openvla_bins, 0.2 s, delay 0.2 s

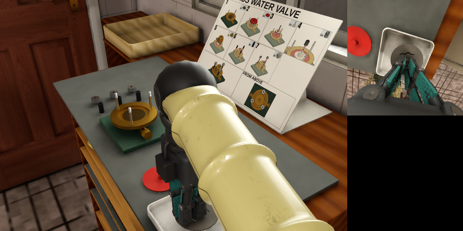R 27 161 605, 5 84 54, 49 45 -75, 10. Camera 1405, -5 -84 -53

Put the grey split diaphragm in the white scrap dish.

127 131 131 128 128 128 1
